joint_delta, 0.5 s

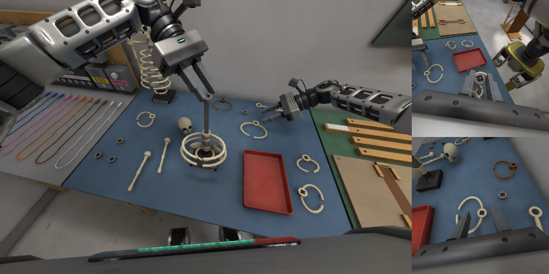R joints 68 57 -88 65 -40 61 -92, 523 -283 61, 17 75 -64, 98 -22 0, 46. L joints 87 22 -74 81 -47 90 -71, 384 -23 284, -55 -54 -64, -70 72 0, 25. Torso joints 407. Base. Head -4 53. Camera 114 -5 472, 60 -4 -80, -6 -100 0

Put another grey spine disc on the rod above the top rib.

R468467502478503469484500 L427510453510451448434490 T498 B500500500 E500500
